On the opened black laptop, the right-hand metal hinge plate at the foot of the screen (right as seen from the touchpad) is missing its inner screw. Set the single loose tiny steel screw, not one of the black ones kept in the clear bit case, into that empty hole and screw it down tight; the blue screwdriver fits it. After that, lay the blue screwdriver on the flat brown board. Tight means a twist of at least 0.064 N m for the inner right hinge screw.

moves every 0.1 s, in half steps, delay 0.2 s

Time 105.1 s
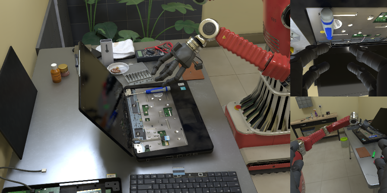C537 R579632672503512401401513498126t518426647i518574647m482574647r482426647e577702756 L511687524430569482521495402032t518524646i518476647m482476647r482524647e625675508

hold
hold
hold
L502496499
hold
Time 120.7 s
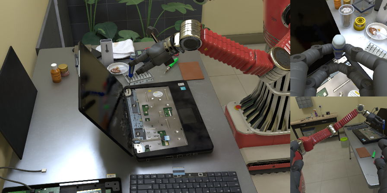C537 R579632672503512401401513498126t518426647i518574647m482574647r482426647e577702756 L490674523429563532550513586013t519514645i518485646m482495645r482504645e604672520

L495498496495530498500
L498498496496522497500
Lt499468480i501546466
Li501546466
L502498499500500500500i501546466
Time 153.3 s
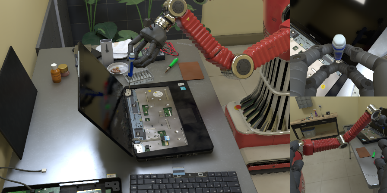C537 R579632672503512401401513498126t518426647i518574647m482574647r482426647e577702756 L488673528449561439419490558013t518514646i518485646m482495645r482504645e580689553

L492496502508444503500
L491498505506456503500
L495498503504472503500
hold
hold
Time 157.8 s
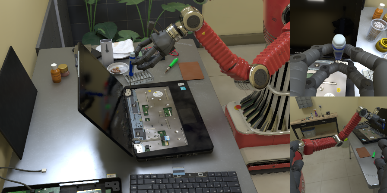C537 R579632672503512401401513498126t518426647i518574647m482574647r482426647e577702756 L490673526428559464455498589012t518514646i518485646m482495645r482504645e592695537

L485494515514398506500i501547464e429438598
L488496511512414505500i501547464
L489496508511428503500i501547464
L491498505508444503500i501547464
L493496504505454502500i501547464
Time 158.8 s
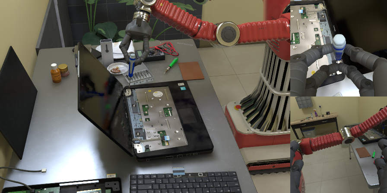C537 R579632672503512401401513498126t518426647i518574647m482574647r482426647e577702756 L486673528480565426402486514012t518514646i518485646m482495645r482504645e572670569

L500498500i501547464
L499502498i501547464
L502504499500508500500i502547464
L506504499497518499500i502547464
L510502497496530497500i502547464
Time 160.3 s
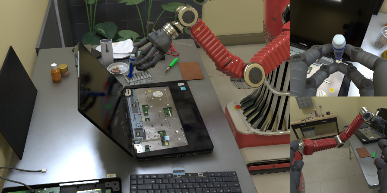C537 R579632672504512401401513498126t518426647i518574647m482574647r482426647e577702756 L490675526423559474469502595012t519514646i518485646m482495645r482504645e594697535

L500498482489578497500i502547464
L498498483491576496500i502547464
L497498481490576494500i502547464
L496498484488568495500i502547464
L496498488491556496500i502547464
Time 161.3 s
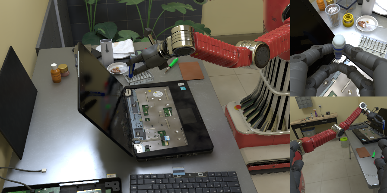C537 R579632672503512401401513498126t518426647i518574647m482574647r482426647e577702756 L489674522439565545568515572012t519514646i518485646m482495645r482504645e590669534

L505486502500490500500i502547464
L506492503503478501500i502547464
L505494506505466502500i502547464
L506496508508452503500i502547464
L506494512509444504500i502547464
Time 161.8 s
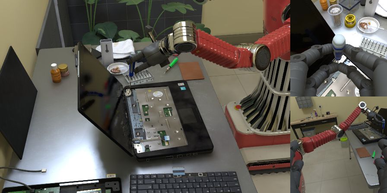C537 R579632672503512401401513498126t518426647i518574647m482574647r482426647e577702756 L490673522433565536557514581012t518514646i518485646m482495645r482504645e593678531

L507496517512438505500i502547464e516574501
L505496518513426507500i502547464e506566515
L503498519514416506500i502547464e493550526
L501496520514410506500i502547464
L495498521516400505500i502547464
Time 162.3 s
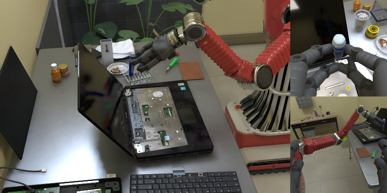C537 R579632672503512401401513498126t518426647i518574647m482574647r482426647e577702756 L490672525420559490492505600012t518514646i518485646m482495645r482504645e596694532

L489498522518394504500i502547464
L485494519519390506500i502547464
L486494516516394505500i502547464
L486494512512412505500i502547464e443428589
L489496508509428504500i502547464e454422576
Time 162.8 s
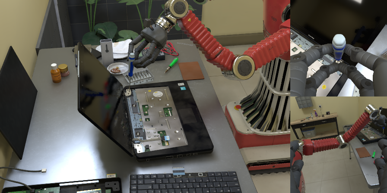C537 R579632672503512401401513498126t518426647i518574647m482574647r482426647e577702756 L488673528447561441421491561012t518514646i518485646m482495645r482504645e581690552

L493496504508440503500i502547464
L493498504507454501500i502547464
L496498505503470501500i502547464
L498498501501486502500i502547464
L500498500i502547464
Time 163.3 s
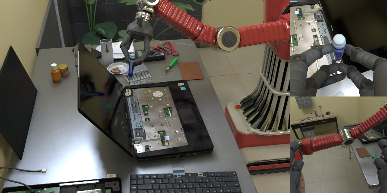C537 R579632672503512401401513498126t518426647i518574647m482574647r482426647e577702756 L486673528480565426402486515012t518514646i518485646m482495645r482504645e572671569

Li502547464
Li502547464
Li502547464
Li502547464
Li502547464
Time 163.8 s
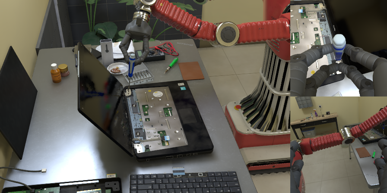C537 R579632672503512401401513498126t518426647i518574647m482574647r482426647e577702756 L486673528480565427402486514012t518514646i518485646m482495645r482504645e572670570

L504498498i502547464
L504500498i502547464
L502502499500502500500i502547464
L503502501499512498500i502547464
L506504499497522499500i502547464
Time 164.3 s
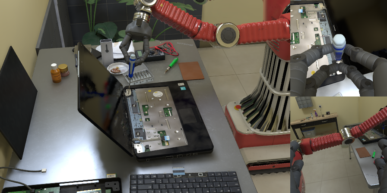C537 R579632672503512401401513498126t518426647i518574647m482574647r482426647e577702756 L486674528479565427402486516012t518514646i518485646m482495645r482504645e572671569

L510504497495534498500i502547464
L512504496492546497500i502547464
L513504495491560496500i502547464e540574425
L516504492490572494500i502547464
L515502490488576495500i502547464
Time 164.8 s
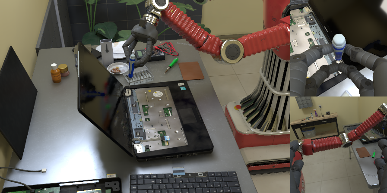C537 R579632672503512401401513498126t518426647i518574647m482574647r482426647e577702756 L488674528456561434413489548012t519514645i518485646m482495645r482504645e578687556

L512502489488576495500i502547464
L510502488488576495500t499468481i502547464
L509502486488576495500i502547464e550514436
L506500486488576495500i502547464
L505498484488576495500i502547464
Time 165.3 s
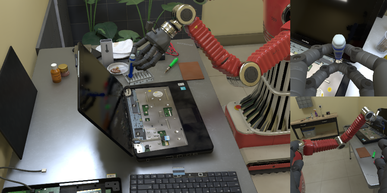C537 R579632672504512401401513498126t518426647i518574647m482574647r482426647e577702756 L490675527425559469462500592012t518514645i518485646m482495645r482504645e592698539

L503498485490578494500i502547464
L502498483490578494500i502547464
L498498483488578495500i502547464
L495498482489574497500i502547464
L495498487491564496500i502547464
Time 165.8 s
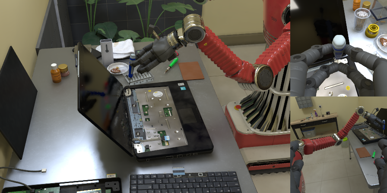C537 R579632672503512401401513498126t518426647i518574647m482574647r482426647e577702756 L490674524423562516529511595012t518514645i518485646m482495645r482504645e596691530

L496498488492554497500i502547464
L495498491492542497500i502547464
L498498492495528498500i502547464
L501492497i502547464
L502488499i502547464
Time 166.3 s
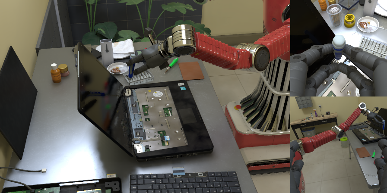C537 R579632672503512401401513498126t518426647i518574647m482574647r482426647e577702756 L489674522438565544567515573012t518514645i518485646m482495645r482504645e590670534

L503488501500494500500i502547464
L504488503501486502500i502547464
L506494503503472501500i502547464
L508496507505460502500i502547464
L508496511509450504500i502547464
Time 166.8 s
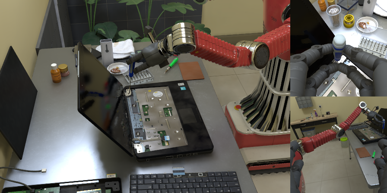C537 R579632672503512401401513498126t518426647i518574647m482574647r482426647e577702756 L490673522434565538560514579012t518514645i518485646m482495645r482504645e591675532

L506494512510442506500i502547464
L506496515512432505500i502547464
L505494518513424504500i502547464
L503498519513418504500i502547464
L497498520514412506500i502547464
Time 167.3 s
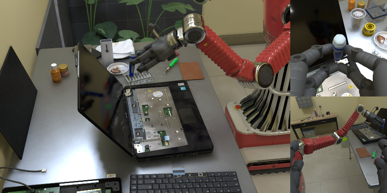C537 R579632672503512401401513498126t518426647i518574647m482574647r482426647e577702756 L491673524420561502509508599012t517514645i518485646m482495645r482504645e596693531

L493498522516402505500i501547464
L491496521517396507500i501547464e438478575
L486494516517396507500t501468481i501547464e431456588
L486494512514400506500i501547464e431438597
L486496512511414503500e441430594
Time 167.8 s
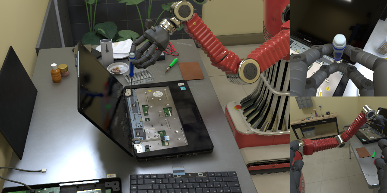C537 R579632672503512401401513498126t518426647i518574647m482574647r482426647e577702756 L488673527444561443424491565012t518514646i518485646m482495645r482504645e584691546

L490496507510430502500
L493498504508444503500
L493498504506456503500
L496498502504472503500
hold
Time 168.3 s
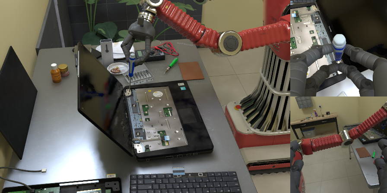C537 R579632672503512401401513498126t518426647i518574647m482574647r482426647e577702756 L486673528479565427402486516012t518514646i518485646m482495645r482504645e573673567

hold
hold
hold
hold
hold
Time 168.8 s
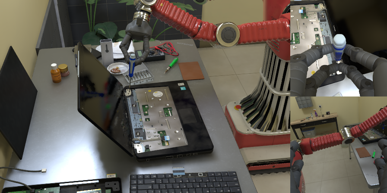C537 R579632672503512401401513498126t518426647i518574647m482574647r482426647e577702756 L486673528480565426402486514012t518514646i518485646m482495645r482504645e572670569

hold
hold
L499494498
L498494496
L499496498
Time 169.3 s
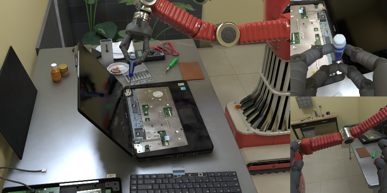C537 R579632672503512401401513498126t518426647i518574647m482574647r482426647e577702756 L486673528480565426402486514012t518514646i518485646m482495645r482504645e572670569

L500500500
L500502500
L502502499500502500500
L504502500499510498500
L506502499497520499500
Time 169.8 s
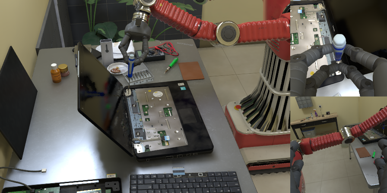C537 R579632672503512401401513498126t518426647i518574647m482574647r482426647e577702756 L486674528479565427402486516012t518514646i518485646m482495645r482504645e572670569

L509502500495534498500
L512502498494546497500
L515502494491560496500e539572423
L514500493489568497500e550566418
L515500490488574495500e555558419
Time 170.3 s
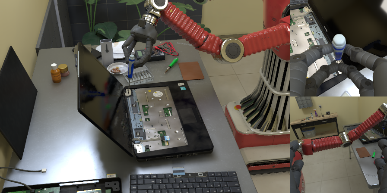C537 R579632672503512401401513498126t518426647i518574647m482574647r482426647e577702756 L487674528453561436416490553012t518514645i518485646m482495645r482504645e578686556

L513500491488576495500e552544428
L510500488488576495500e554530431
L509500486490576494500
L508498485490576494500
L506498486489578497500
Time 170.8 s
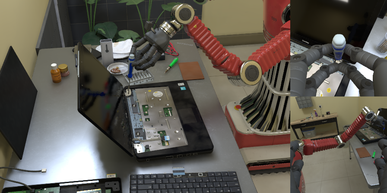C537 R579632672503512401401513498126t518426647i518574647m482574647r482426647e577702756 L489675526424559473467502594012t519514646i518485646m482495645r482504645e592696538

L502498486489576497500
L502498486489576497500
L499498485490576494500
L496498484490574494500
L495496487491566496500
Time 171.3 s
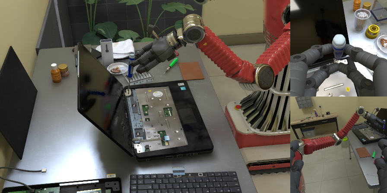C537 R579632672503512401401513498126t518426647i518574647m482574647r482426647e577702756 L490674524424562520534511593012t518514646i518485646m482495645r482504645e597690530

L497498490492554497500
L498498492492540497500
L497496495495528498500
L499492498497516499500
L502486499
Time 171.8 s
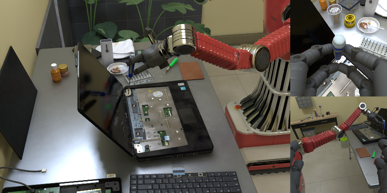C537 R579632672503512401401513498126t518426647i518574647m482574647r482426647e577702756 L489674523438565543566515573012t518514646i518485646m482495645r482504645e590671534

L504486498500494500500
L505488502500486500500
L506494503503472501500
L505496506505462502500
L507496510509450504500
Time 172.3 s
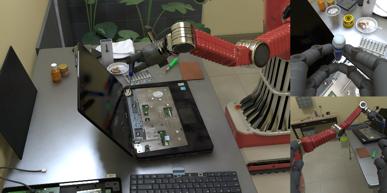C537 R579632672503512401401513498126t518426647i518574647m482574647r482426647e577702756 L489673523433565537558514580012t518514646i518485646m482495645r482504645e591674532

L506496512510440506500
L506496515512430505500e513574507
L504494516513420504500e498560522
L501496520514414506500
L497496520514406506500
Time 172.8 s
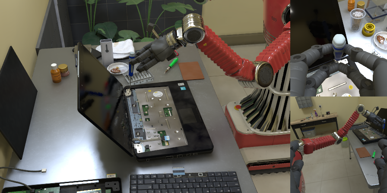C537 R579632672503512401401513498126t518426647i518574647m482574647r482426647e577702756 L490672525420561502509508599012t518514646i518485646m482495645r482504645e595693532

L492496520517396507500
L489494517517394507500
L486496516519390506500
L487496514516402505500e435432595
L489494513511418503500e449422583
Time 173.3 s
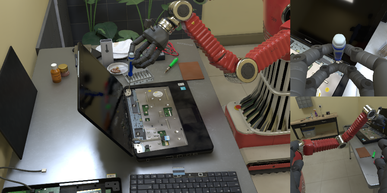C537 R579632672503512401401513498126t518426647i518574647m482574647r482426647e577702756 L488673527447561442422491562012t518514646i518485646m482495645r482504645e583692549

L491496505508434503500
L491498505508446503500
L493498504505460502500
L498496501503478501500
hold
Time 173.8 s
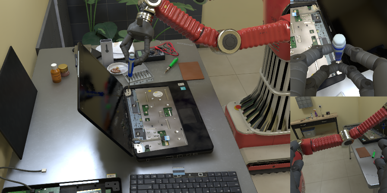C537 R579632672503512401401513498126t518426647i518574647m482574647r482426647e577702756 L486673528477565427403486518012t518514646i518485646m482495645r482504645e573672568

L503498501500498500500
L502498499
hold
hold
hold
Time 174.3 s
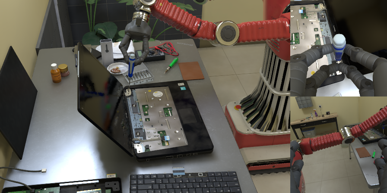C537 R579632672503512401401513498126t518426647i518574647m482574647r482426647e577702756 L486673528480565426402486514012t518514646i518485646m482495645r482504645e572669570

L502498499
L501502497
L501504497500502500500
L502504499498510501500
L507502501497522499500
